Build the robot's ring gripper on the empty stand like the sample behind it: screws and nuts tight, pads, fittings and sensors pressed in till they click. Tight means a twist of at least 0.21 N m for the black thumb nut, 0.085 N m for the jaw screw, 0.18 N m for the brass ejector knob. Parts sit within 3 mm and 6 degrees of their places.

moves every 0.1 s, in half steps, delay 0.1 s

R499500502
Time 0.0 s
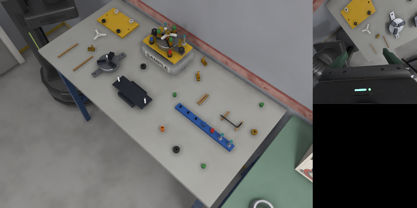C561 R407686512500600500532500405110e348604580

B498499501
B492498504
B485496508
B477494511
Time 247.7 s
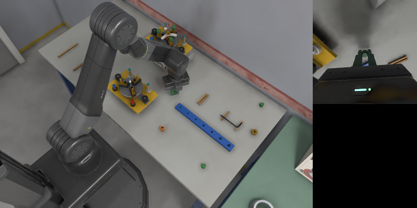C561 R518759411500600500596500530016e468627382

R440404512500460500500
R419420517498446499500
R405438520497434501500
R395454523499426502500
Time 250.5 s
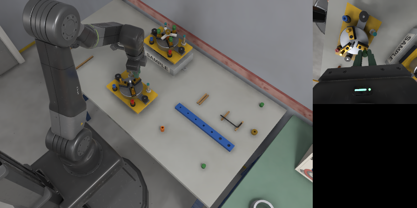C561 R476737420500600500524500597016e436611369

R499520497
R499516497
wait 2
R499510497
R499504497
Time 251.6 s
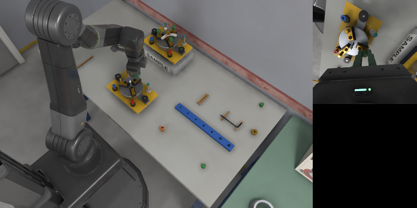C561 R476738420500600500524500597016e437612371

R499494497500500500510
R499494497500500500509
hold
hold
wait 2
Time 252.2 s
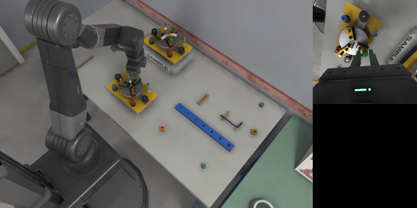C561 R476737420500600500524500597025e437611370

R501494498
R499480497
R508472495500504500500
R526472493501510503500
R555482489502520505500
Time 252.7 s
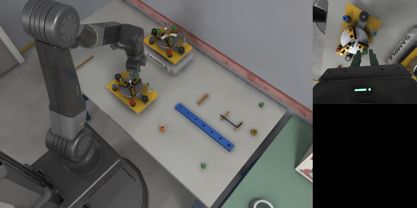C561 R477734420500600500525500597025e436610368

R585494484504530508500
R606502479503538510505
R615506477505540510500
R617508477507542509500
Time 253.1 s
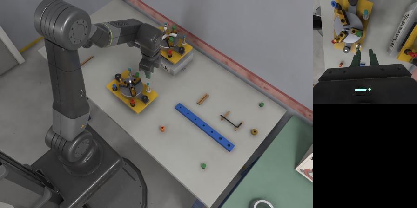C561 R493732417495600503545500589025e445612369

R617510477507542509500
R616512479507542509500
R616512479508542507500
R616512479509542505500
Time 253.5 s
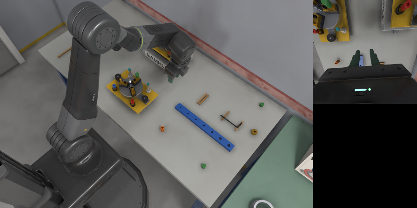C561 R519735412489599511570500571030e462619371

R616512479509542505500
R618514480509542505500
R618514480511542504500
R618514480512542502500
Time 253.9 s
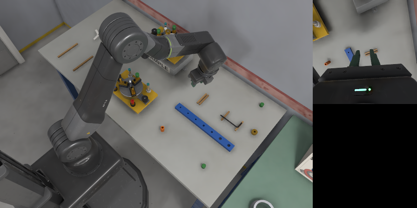C561 R545738408489597521589501546030e479628370

R618514480512542502500
R618516480510542502500
R618518480511542500500
R618518480511542498500
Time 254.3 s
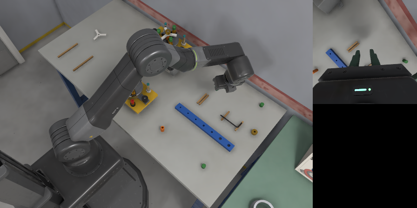C561 R571741404494595531599501516030e494640367

R618518480513542499500
R620520480511542498500
R620524482512542496500
R609526483510538495500
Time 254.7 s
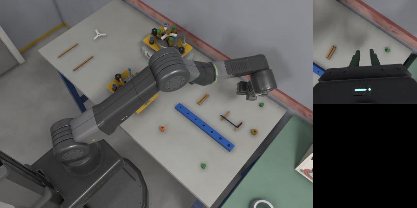C561 R597746399505592539599501485030e508655363

R595528484510532495500
R570528490508524495500
R539524493504516495500
R515514499
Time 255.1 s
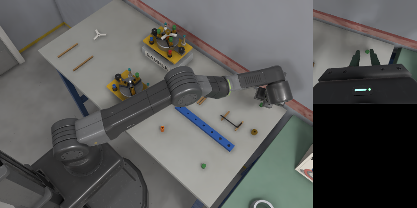C561 R618752395517589543593501462030e518673361

R504504501501502498500
hold
hold
hold
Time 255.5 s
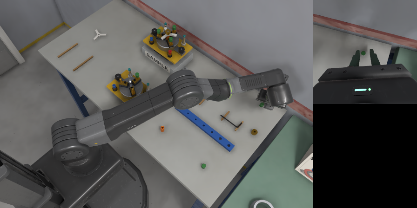C561 R620754395519588543591500459030e519676361

hold
hold
R495496502
hold
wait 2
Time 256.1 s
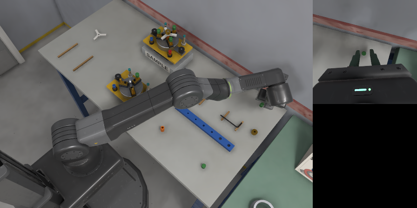C561 R620754395519588543591500459030e519675361

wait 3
R493506502
R490518503
R490534503
R493544502
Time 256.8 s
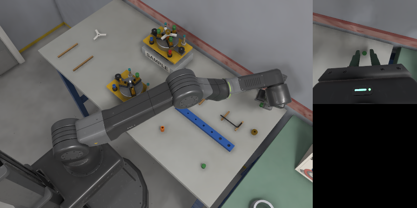C561 R619756396519588543591500459030e519675361

R496538500
R498522499500500500500
R496508499
hold
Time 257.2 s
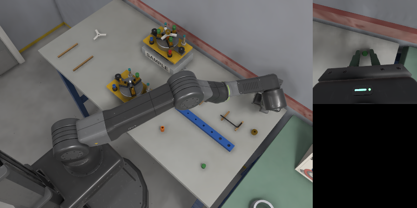C561 R619764396519588543591500459030e520679362

hold
R498498499500500500470
hold
hold
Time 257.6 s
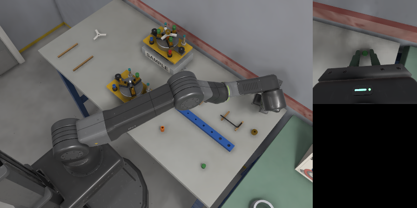C561 R618765396519588543591500459030e520679362

R497496501
hold
hold
hold
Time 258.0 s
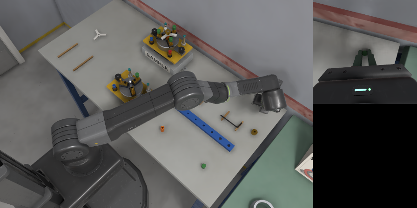C561 R619764396519588543591500459016e520679362

hold
R492490499
R480482501500502500500
R456474505500506500500
R428470510500508500500
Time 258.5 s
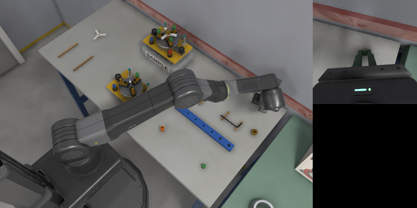C561 R616763396519588543591500458016e519676362

R402464513498510499500
R386464513498512499500
R382464514500512500500
R381466516499512502500
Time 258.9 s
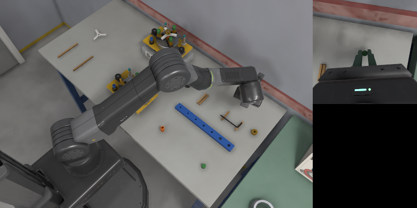C561 R595755399524588541587499451016e507653363

R381466516499512502500
R379466515499512502500
R380466513499512502500
R382466514499512502500
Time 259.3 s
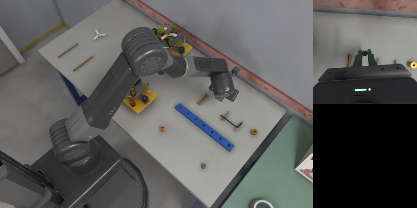C561 R570748402527588539582500443016e489634365

R381466516500512500500
R381468516500512500500
R381468516500512500500
R382468514499512502500
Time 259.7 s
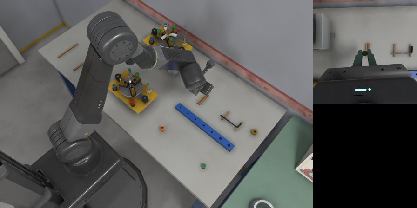C561 R545742405531588536576500435016e470621365

R380468513499512502500
R380470513500514500500
R382470514500514500500
R382470514502512501500
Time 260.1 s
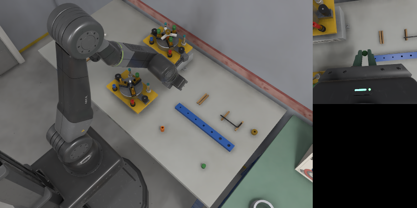C561 R519735408534588532570499428016e451612362

R382472514502512501500
R380476513502514501500
R379478515502514501500
R379482515501514503500
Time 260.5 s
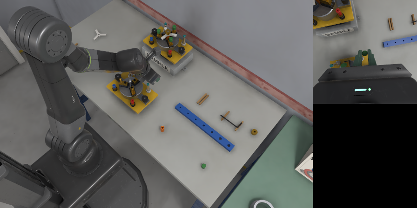C561 R494729411537588529562499422016e434607355

R379486515501514503500
R382492514499512502500
R395502512499512502500
R415514511499510502500
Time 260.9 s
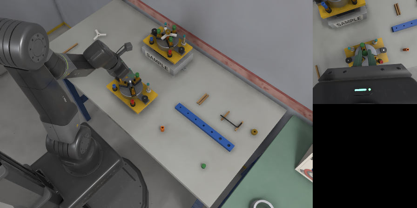C561 R468726415540588526555500416016e424605346

R446522508499506502500
R475524504
R493516502
hold
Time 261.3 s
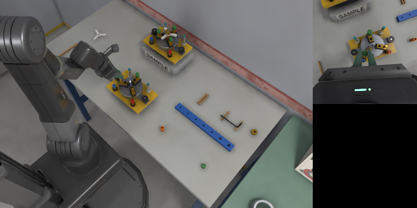C561 R458730416540588524552500414016e422605350

hold
R501500498500502500500
hold
R500500500
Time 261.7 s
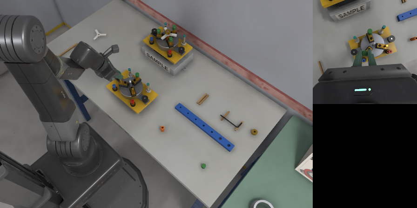C561 R458731416540588524551500414016e422605351

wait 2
R503500499
R505500498
hold
R501500498
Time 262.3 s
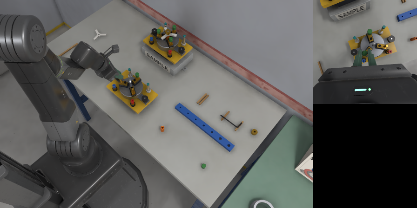C561 R458731416540588524551500414016e422605351

hold
R500500500
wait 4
R501510496502500501500
R502520494
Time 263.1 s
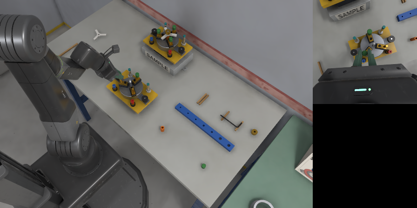C561 R458731416540588524551500414016e422605351

R501526496
R501528498
R503528499
R504522501
